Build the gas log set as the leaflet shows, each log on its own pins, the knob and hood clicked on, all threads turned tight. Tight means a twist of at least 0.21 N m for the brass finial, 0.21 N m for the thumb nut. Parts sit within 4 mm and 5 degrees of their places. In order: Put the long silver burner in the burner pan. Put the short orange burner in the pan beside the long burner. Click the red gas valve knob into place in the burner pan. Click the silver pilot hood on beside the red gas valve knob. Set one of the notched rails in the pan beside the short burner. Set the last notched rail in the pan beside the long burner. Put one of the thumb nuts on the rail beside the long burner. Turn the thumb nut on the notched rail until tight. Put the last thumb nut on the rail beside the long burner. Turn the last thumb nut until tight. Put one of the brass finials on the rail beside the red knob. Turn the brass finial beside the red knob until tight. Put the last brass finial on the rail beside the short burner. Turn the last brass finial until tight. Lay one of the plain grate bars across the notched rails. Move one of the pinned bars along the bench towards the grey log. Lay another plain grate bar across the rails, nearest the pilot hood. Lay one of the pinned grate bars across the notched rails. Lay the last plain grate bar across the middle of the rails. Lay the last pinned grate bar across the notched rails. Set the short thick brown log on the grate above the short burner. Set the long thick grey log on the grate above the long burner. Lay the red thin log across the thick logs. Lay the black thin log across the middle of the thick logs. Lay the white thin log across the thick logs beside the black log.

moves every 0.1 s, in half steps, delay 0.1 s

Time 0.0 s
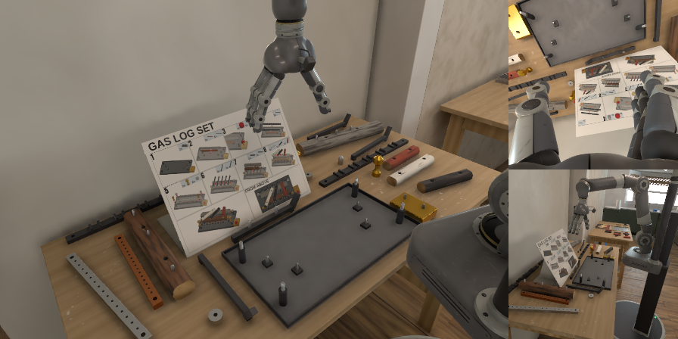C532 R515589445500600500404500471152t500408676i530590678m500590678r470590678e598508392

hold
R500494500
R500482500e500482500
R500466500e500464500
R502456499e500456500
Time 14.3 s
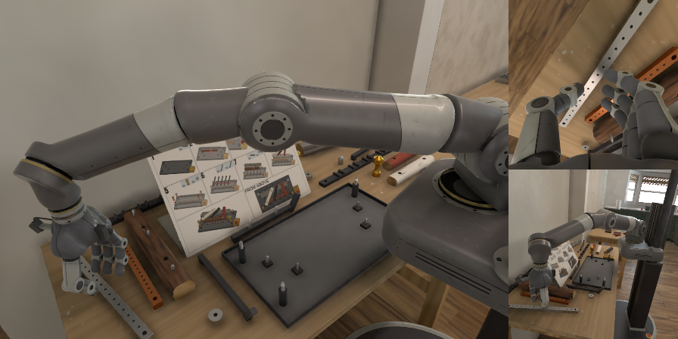C532 R405651381501600502532498595031t500471676i530526679m500526678r470526678e501560379

R501500502503558501500
R502500499501540502500
R502500499500524500500
R501500502500512500500
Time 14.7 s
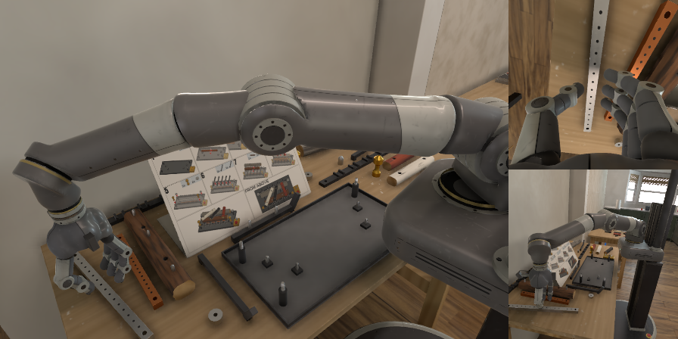C532 R406651381502600502567497574031t500471676i530526679m500526678r470526678e501561378

hold
hold
hold
R500516500
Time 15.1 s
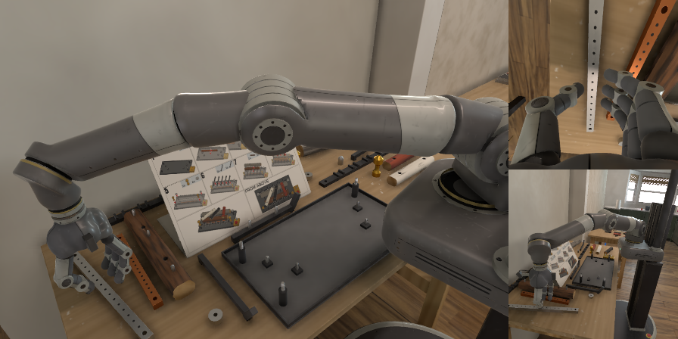C532 R406651381502600502569497573031t500471676i530526679m500526678r470526678e501561378

R501532497
R499542498
R500538500
R501524502
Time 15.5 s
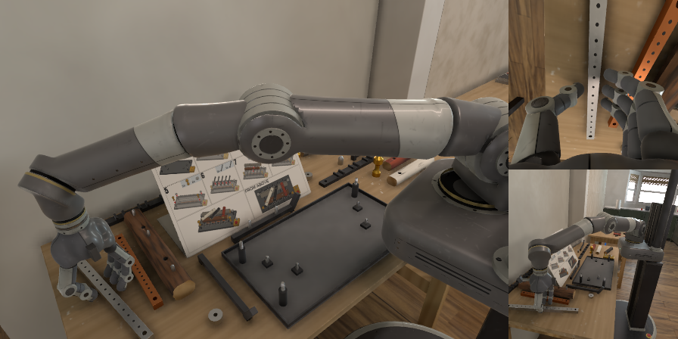C532 R406659381502600502568497573031t500471676i530526678m500526678r470526678e500566378

R501510502t500504500i500495499m500496500r500496500
R501506502502500499500t500505500i500494499m500495500
Ri500494500r500496500
R503506501t500505500i500495500m500495500r500496500
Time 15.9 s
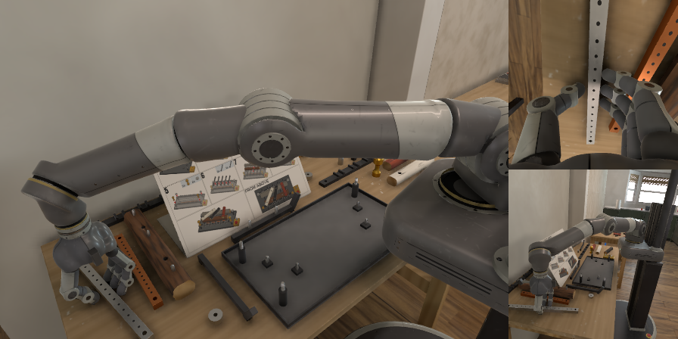C532 R405660381501600502568497573025t500474676i530522678m500522678r470523678e500567378

Rt500505500i500501500m500495500r500496500
Rt500505500m500495500r500496500
Rt500502500m500499500r500496500
Rt500500499r500495500
